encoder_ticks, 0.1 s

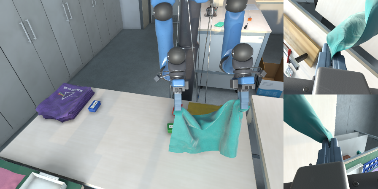R joints 1 31 112 -3 -108 -88, 648 -236 1150, 57 -6 -82, 82 -7 57, 3. L joints -20 38 98 -10 -102 -79, 677 34 1150, 57 -4 -82, -82 7 -57, 7. Torso joints 730. Base. Camera 1231 -380 1713, -78 -1 -63, 6 100 -8
2059,2404,3317,2015,818,1049,3,1818,2484,3157,1939,885,1148,7,730,0,0,2048

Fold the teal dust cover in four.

2059,2397,3314,2015,829,1049,0,1818,2478,3155,1939,894,1149,7,755,0,0,2048
